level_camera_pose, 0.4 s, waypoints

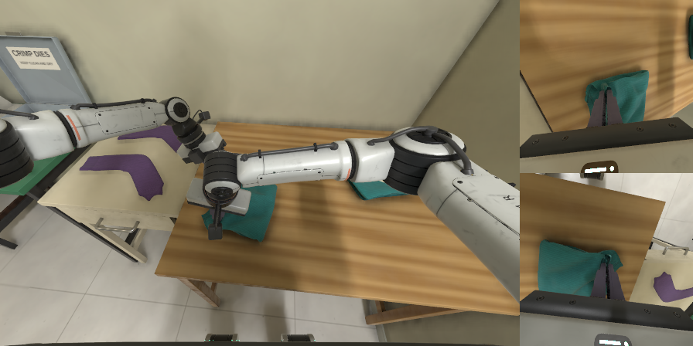R -119 491 272, -22 95 22, -96 -25 11, 4. L -107 492 395, 41 91 -12, 90 -42 -13, 5. Base. Head 0 49. Camera 542, 0 75 66, 100 0 0
R470623318478595522404475511004 L473623349541591488590458487005 B500500500 E500500

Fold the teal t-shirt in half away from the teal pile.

R471624317480595524403477511000 L473624350529595490594470486006 E503500
